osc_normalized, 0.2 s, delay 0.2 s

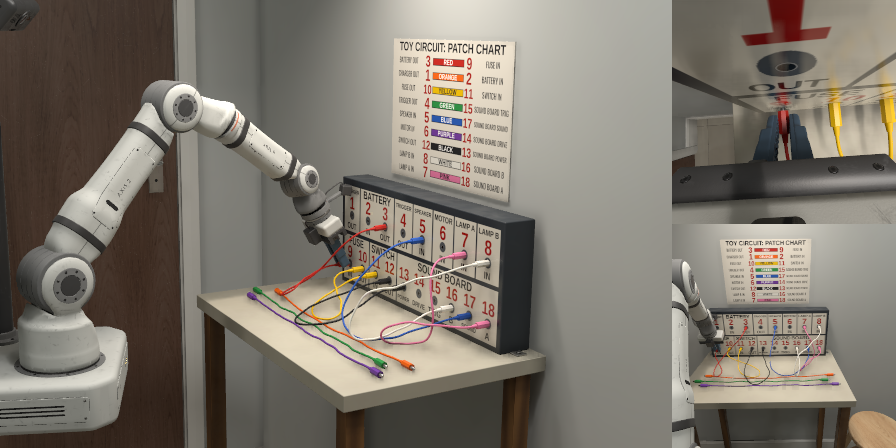R 647 364 59, 46 17 -87, 35 -94 0, 12. Base. Camera 327 -1771 592, 14 97 -20, 99 -14 1

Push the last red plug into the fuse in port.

[0.000, 0.000, 0.000, 0.000, 0.000, 0.000, 1.00, 0.000, 0.000, 0.000]
